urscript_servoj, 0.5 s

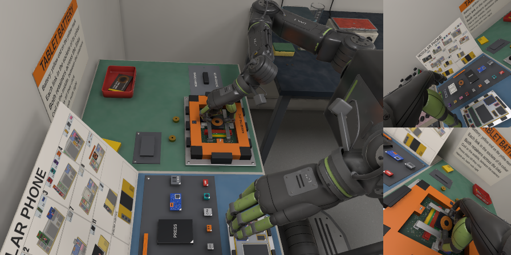R joints 91 49 -95 132 50 -82 89, 427 -138 22, 1 4 -100, 100 -2 1, 22, tips 16 21 107, 17 71 108, 7 45 62, -10 43 55, -22 42 51. L joints 114 70 -73 118 88 -96 47, 409 296 248, 0 0 -100, -100 0 0, 96, tips 15 12 123, 21 -106 124, 4 -106 125, -13 -107 122, -28 -104 102. Torso joints 337. Base. Camera 575 534 710, -7 -68 -73, -100 3 7
servoj([1.5823, 0.8612, -1.6593, 2.3045, 0.8663, -1.4225, 1.5492]) # right
rq_move(196) # right
set_thumb([0.016, 0.021, 0.107]) # right
set_index([0.017, 0.071, 0.108]) # right
set_middle([0.007, 0.045, 0.062]) # right
set_ring([-0.010, 0.043, 0.055]) # right
set_little([-0.022, 0.042, 0.051]) # right
servoj([1.9831, 1.2246, -1.2681, 2.0626, 1.5417, -1.6788, 0.8260]) # left
rq_move(0) # left
set_thumb([0.015, 0.012, 0.123]) # left
set_index([0.021, -0.106, 0.124]) # left
set_middle([0.004, -0.106, 0.125]) # left
set_ring([-0.013, -0.107, 0.122]) # left
set_little([-0.028, -0.104, 0.102]) # left
set_torso([0.337])
set_base([0.000, 0.000, 0.0000])

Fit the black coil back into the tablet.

servoj([1.5757, 0.8635, -1.6626, 2.3080, 0.8566, -1.4207, 1.5517]) # right
rq_move(236) # right
set_thumb([0.016, 0.027, 0.105]) # right
set_index([0.018, 0.063, 0.106]) # right
set_middle([0.007, 0.044, 0.063]) # right
set_ring([-0.010, 0.044, 0.055]) # right
set_little([-0.021, 0.041, 0.051]) # right
set_base([0.000, 0.000, 0.0001])
